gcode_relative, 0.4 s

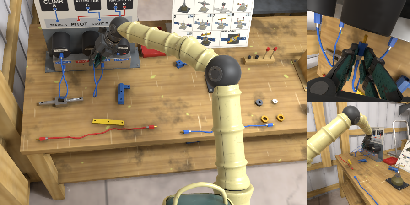R 933 -49 148, 15 48 -87, -28 -82 -50, 15. Camera 22 214 1354, 43 -29 -85, -43 -90 9

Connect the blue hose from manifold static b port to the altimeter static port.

G91 G1 X9.2 Y2.0 Z-2.9 A0.0 B0.0 C0.0 S0.5
